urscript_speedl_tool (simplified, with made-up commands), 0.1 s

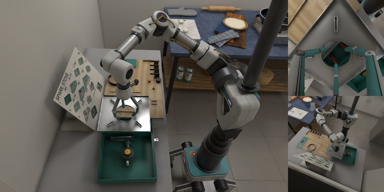R -68 830 616, 1 100 0, 27 0 -96, 72, tips 0 -42 199, 36 22 199, -37 22 199. Base. Camera 963, 3 75 66, 100 -4 0

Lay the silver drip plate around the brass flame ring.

speedl(in_tool([-0.032, 0.181, -0.011, 0.00, -0.03, -0.04]), a=5)
rq_move(22)
set_thumb([0.000, 0.000, 0.000])
set_index([0.000, 0.000, 0.000])
set_middle([0.000, 0.000, 0.000])
set_base([0.000, 0.000, 0.00])
